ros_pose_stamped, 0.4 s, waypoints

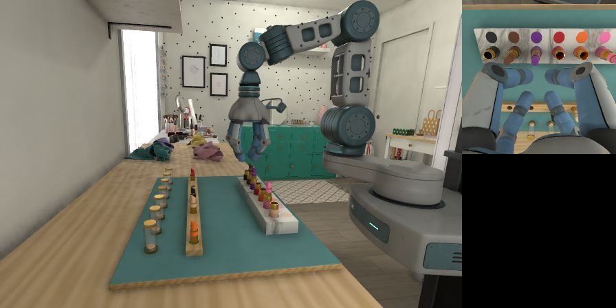R 454 -88 146, 0 -1 -100, 54 84 -1, 30, tips 0 -24 158, 25 0 157, 0 25 157, -25 0 157. Base. Camera 466 597 282, 5 -98 -20, -100 -5 2
pose: {position: {x: 0.4540, y: -0.0881, z: 0.1463}, orientation: {x: 0.282, y: 0.959, z: -0.006, w: 0.002}}
gripper: {position: 0.0300}
thumb: {thumb_x: 0.0000, thumb_y: -0.0244, thumb_z: 0.1575}
index: {index_x: 0.0245, index_y: 0.0000, index_z: 0.1574}
middle: {middle_x: 0.0000, middle_y: 0.0246, middle_z: 0.1574}
ring: {ring_x: -0.0249, ring_y: 0.0000, ring_z: 0.1570}
base: {forward: 0.0000, left: 0.0000, turn_left: 0.000}

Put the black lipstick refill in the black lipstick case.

pose: {position: {x: 0.5619, y: -0.0341, z: 0.1266}, orientation: {x: 0.282, y: 0.959, z: -0.006, w: 0.002}}
gripper: {position: 0.0298}
thumb: {thumb_x: 0.0000, thumb_y: -0.0243, thumb_z: 0.1576}
middle: {middle_x: 0.0000, middle_y: 0.0255, middle_z: 0.1574}
ring: {ring_x: -0.0250, ring_y: 0.0000, ring_z: 0.1570}
base: {forward: 0.0001, left: 0.0000, turn_left: 0.000}
